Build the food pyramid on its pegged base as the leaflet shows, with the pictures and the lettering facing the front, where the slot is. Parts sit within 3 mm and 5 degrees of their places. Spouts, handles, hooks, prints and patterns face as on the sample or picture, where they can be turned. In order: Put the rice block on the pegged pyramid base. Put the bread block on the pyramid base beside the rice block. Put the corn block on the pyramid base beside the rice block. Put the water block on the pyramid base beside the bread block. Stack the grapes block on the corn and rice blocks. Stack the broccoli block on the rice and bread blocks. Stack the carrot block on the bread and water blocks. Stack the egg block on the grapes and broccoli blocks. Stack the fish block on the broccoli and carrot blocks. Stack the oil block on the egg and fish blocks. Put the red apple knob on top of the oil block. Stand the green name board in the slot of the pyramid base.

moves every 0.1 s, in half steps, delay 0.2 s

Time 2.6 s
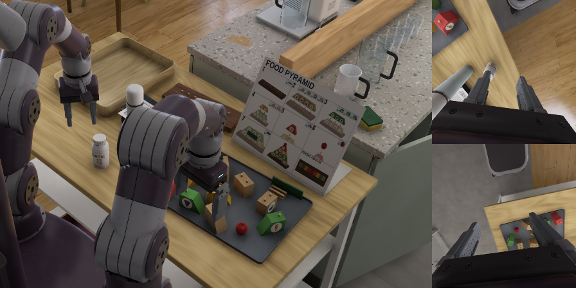C541 R511743474500600499426501567094e491650418 L433766566500600500402500478051e424664514

R501446497e500456496 L501444497e500454496
R501452497e499458498 L500450496e501456497
R501456497e500460500 L500456496e501458502
R501458497e500458500 L499456498e501460502
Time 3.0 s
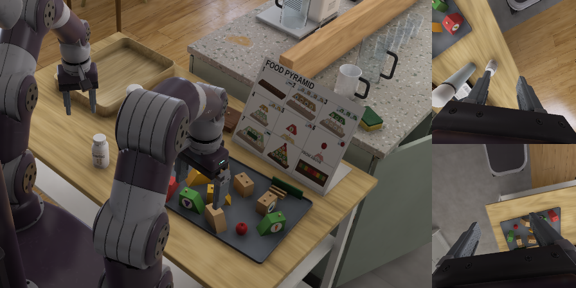C541 R511731474500600499426500567094e490640418 L434754566500600500402500478051e424653513

R501458497e500458500 L499456498e501460502
R498458497e500458500 L499458498e501460502
R498458497e500458500 L501458497e501460502
R501466497e502460503 L501464497e502462503
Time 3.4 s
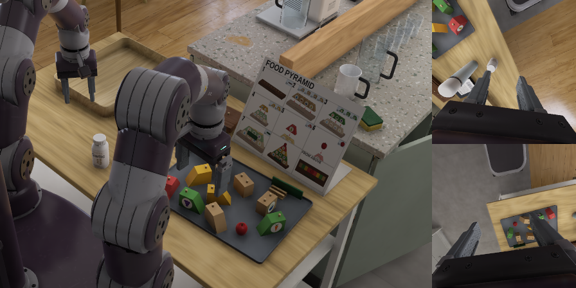C541 R511722474500600499426500567094e490631418 L433745566500600500402500478051e424644513

R501480497e501470506 L501478497e501472506
hold
hold
hold
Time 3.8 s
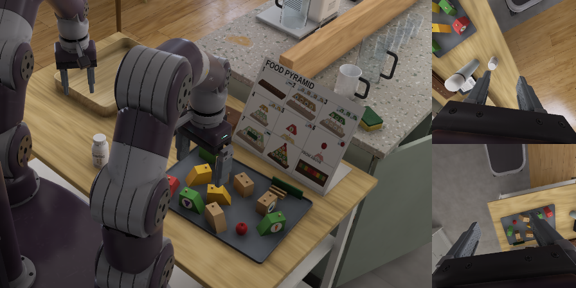C541 R511718474500600499426501567094e491624419 L434741566500600500402500478051e424638514

hold
hold
B500501499
B499503495
B498506488
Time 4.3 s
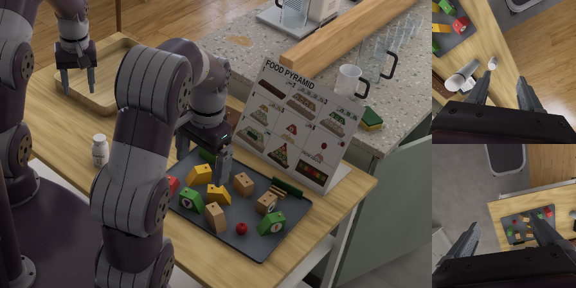C541 R511718474500600499426500567094e491625419 L434741566500600500402500478051e424638514

B496510480
B495514474
L496498498 B494517468
B494520461
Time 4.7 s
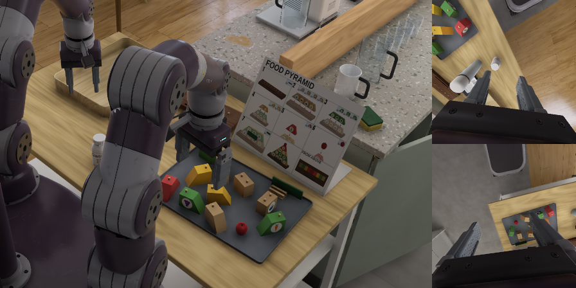C541 R510718472500600499430500571094e486625417 L438740567500600500401500484051e425638516

B493524455
B492527450
B491529445
B490532439
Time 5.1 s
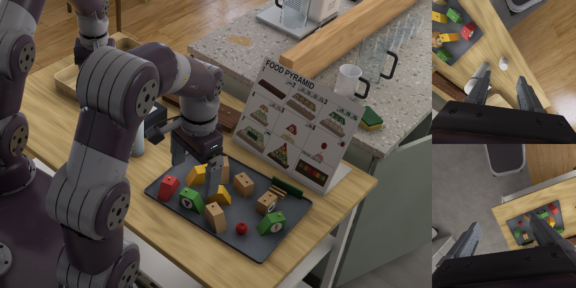C541 R506718467499600499440500580094e476625416 L447740571500600500400500497051e428638522

B489535434
B489537431
B489539427
B488541424
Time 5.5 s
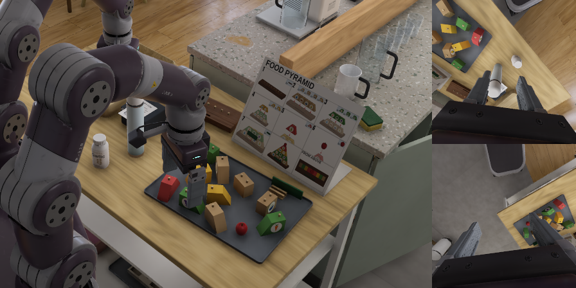C541 R499718460499600499457500590094e460625416 L462740574500600500401500517051e434638530

B488542421
B488543419
B488544417
B487544416
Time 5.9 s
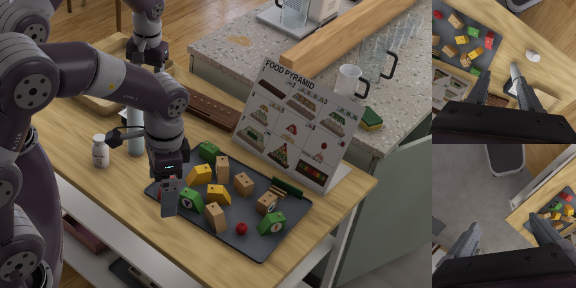C541 R490718455499600499479500598094e441625421 L481740574500600500408500539051e443638538

B487545416
B488545416
B488544417
B488544418
